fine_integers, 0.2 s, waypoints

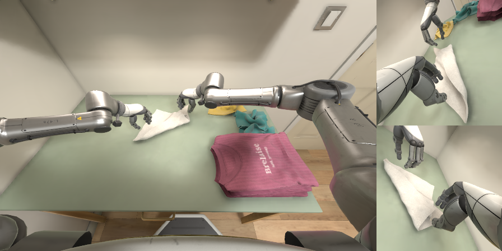R 682 15 838, 8 11 -99, 53 84 13, 35, tips 14 25 134, 25 76 135, 7 76 135, -11 77 131. L 577 230 826, 7 0 -100, -71 71 -5, 37, tips 14 -24 134, 25 -77 135, 6 -77 135, -11 -77 131. Base. Head 0 49. Camera 134 1 1328, 66 0 -76, 0 -100 0
68204,1508,83812,8531,29727,1989,3494,1442,2510,13372,2455,7612,13511,655,7636,13535,-1131,7701,13139,57748,22987,82603,-11778,28451,-369,3656,1423,-2414,13405,2506,-7679,13501,628,-7702,13543,-1131,-7698,13110,0,0,0,-2,8515

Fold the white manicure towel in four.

68240,1580,83780,8532,29727,1988,3524,1427,2532,13370,2452,7619,13509,657,7628,13538,-1126,7674,13134,57548,23187,81603,-11770,28440,-371,3659,1439,-2429,13410,2516,-7699,13498,628,-7747,13516,-1127,-7701,13089,69,-60,8,-26,8513
